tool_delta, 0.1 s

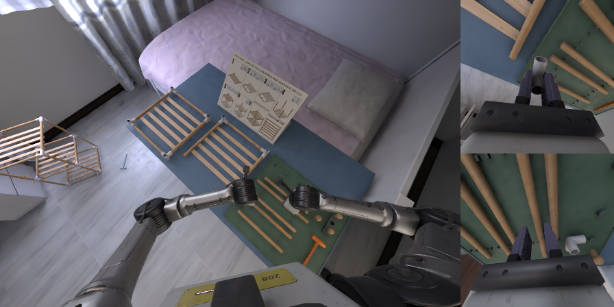R 260 720 47, 0 100 0, 67 0 75, 25. L 48 681 64, 0 100 0, 94 0 -34, 20. Base. Camera 784, 0 93 36, 100 0 0

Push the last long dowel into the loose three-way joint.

R499500515 L500500500500500500480 B500500500
